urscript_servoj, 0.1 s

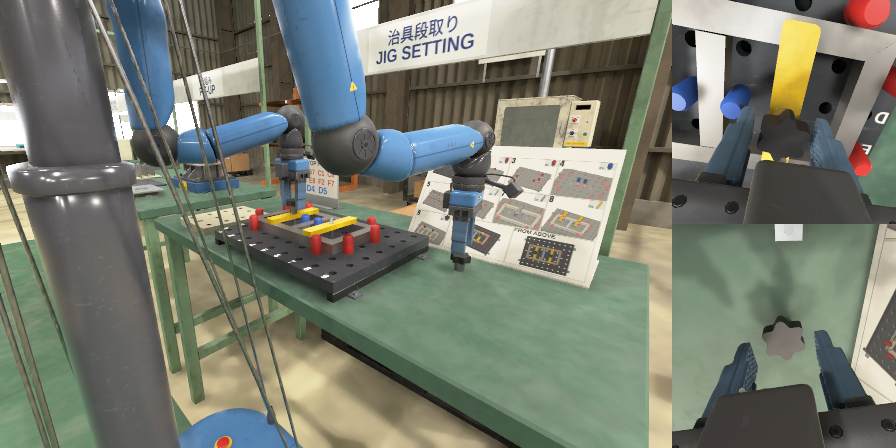R joints 12 9 88 0 -96 -112, 484 -305 63, 0 0 -100, 99 16 0, 54. L joints -17 -9 116 0 -107 -164, 360 130 108, -1 0 -100, 1 100 0, 51. Torso joints 796. Base. Camera -187 -556 306, 69 66 -29, 69 -73 0
servoj([0.2157, 0.1549, 1.5289, -0.0036, -1.6786, -1.9497]) # right
rq_move(109) # right
servoj([-0.2952, -0.1574, 2.0188, 0.0018, -1.8692, -2.8544]) # left
rq_move(116) # left
set_torso([0.796])
set_base([0.000, 0.000, 0.0000])

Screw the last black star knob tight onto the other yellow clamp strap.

servoj([-0.2933, -0.1582, 2.0190, 0.0044, -1.8675, -2.5153]) # left
set_base([0.000, 0.000, 0.0003])
